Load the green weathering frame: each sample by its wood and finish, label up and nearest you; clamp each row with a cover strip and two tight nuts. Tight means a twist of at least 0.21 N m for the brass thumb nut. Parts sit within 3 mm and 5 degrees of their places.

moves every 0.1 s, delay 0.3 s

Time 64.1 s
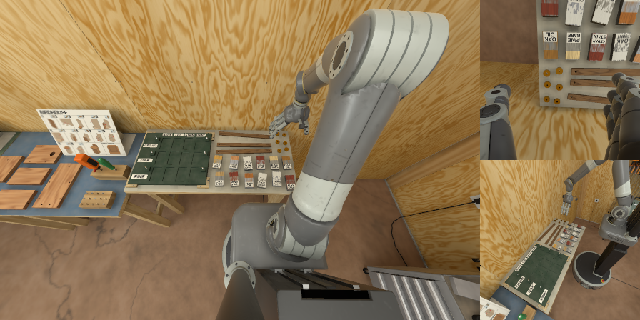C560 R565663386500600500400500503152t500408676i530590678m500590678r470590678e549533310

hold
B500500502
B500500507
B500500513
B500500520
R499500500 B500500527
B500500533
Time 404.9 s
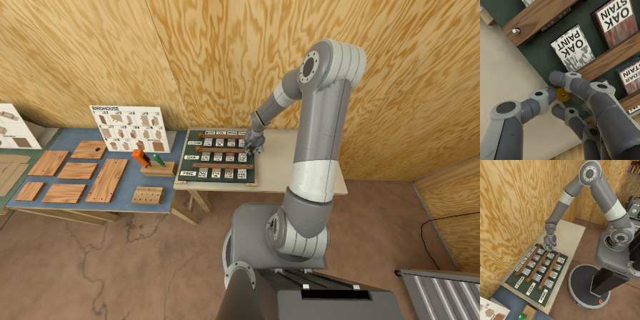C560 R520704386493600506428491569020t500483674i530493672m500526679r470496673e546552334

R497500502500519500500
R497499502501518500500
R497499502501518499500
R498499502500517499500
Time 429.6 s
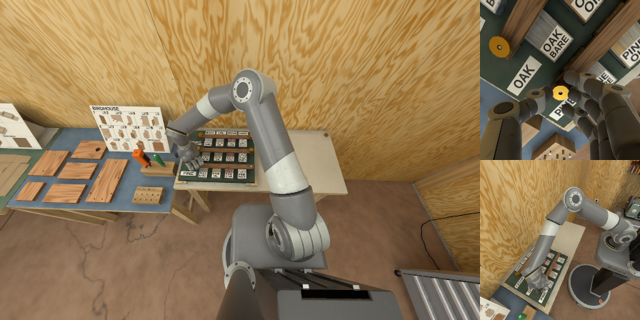C560 R435703364500600500556500417022t500477676i530514677m500522679r470514677e510572344

R501501500500540499500e483487485
R501501500500548500500e478484480
R501501500500552500500
R501501500500553500500
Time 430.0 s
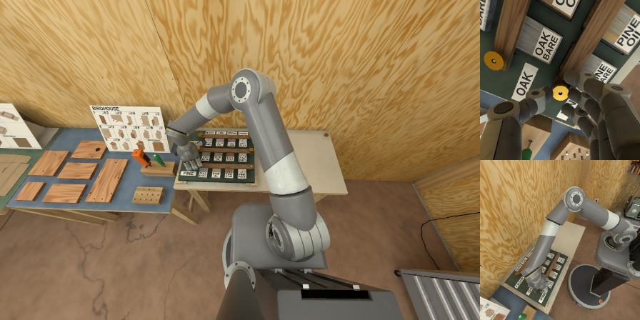C560 R435703364500600500513500401022t500477676i530514677m500522679r470514677e507570341

R501501500500554500500
R501500499500554500500
R501501499500555500500
R501501499500555500500
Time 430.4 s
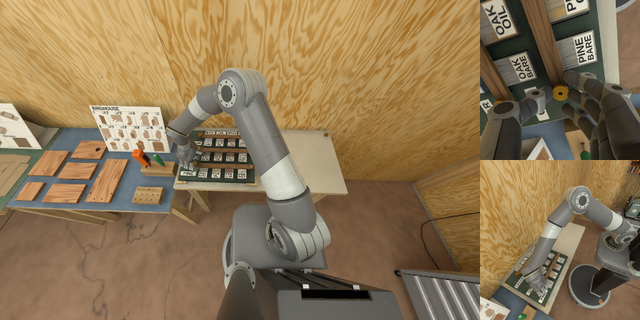C560 R435703364500600500436500423022t500477676i530514677m500522678r470514677e501565335

R501500499500555500500
R501500500500555500500
R501500499500555500500
R500500499500554500500
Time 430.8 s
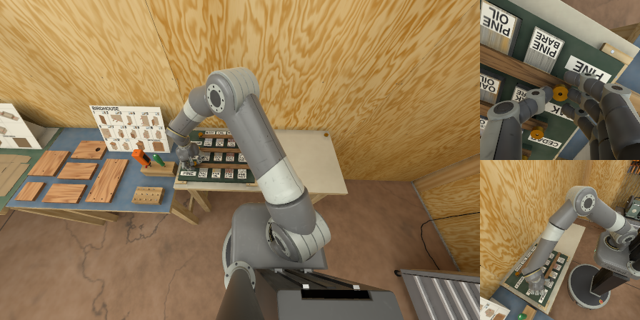C560 R435703364500600500401500486021t500477676i530514677m500522678r470514677e495562329

R500500499500554500500
R500500499500555500500
R500500499500554500500
R500500499500551500500
